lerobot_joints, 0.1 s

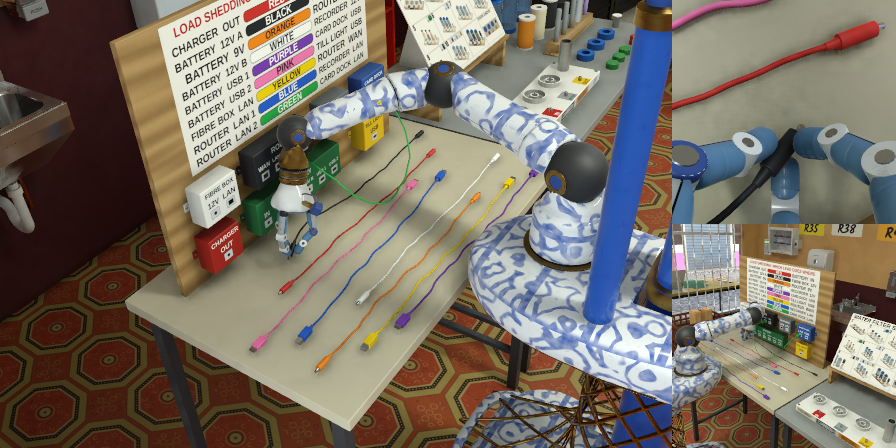R joints 21 77 76 79 121 -67 -172, 569 242 36, -8 32 -94, 74 66 16, 11, tips 0 -14 146, 12 8 146, -10 7 146. Torso joints 557. Base. Camera -273 1089 975, 52 -61 -60, -80 -60 -8
{"j1.pos": 20.6, "j2.pos": 77.2, "j3.pos": 76.3, "j4.pos": 79.4, "j5.pos": 120.9, "j6.pos": -67.1, "j7.pos": -171.7, "grip.pos": 8, "thumb_x.pos": 0.0, "thumb_y.pos": -13.6, "thumb_z.pos": 146.3, "index_x.pos": 12.5, "index_y.pos": 8.1, "index_z.pos": 145.6, "middle_x.pos": -9.7, "middle_y.pos": 6.5, "middle_z.pos": 145.9, "t1.pos": 557.5, "forward.pos": 0.0, "left.pos": 0.0, "turn_left.pos": 0.0}

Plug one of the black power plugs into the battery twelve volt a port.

{"j1.pos": 21.1, "j2.pos": 77.0, "j3.pos": 76.4, "j4.pos": 80.3, "j5.pos": 121.0, "j6.pos": -66.5, "j7.pos": -170.6, "grip.pos": 0, "thumb_x.pos": 0.0, "thumb_y.pos": -5.6, "thumb_z.pos": 142.9, "index_x.pos": 5.5, "index_y.pos": 3.3, "index_z.pos": 141.8, "middle_x.pos": -2.3, "middle_y.pos": -0.9, "middle_z.pos": 141.0, "t1.pos": 557.5, "forward.pos": 0.3, "left.pos": 0.0, "turn_left.pos": 0.0}
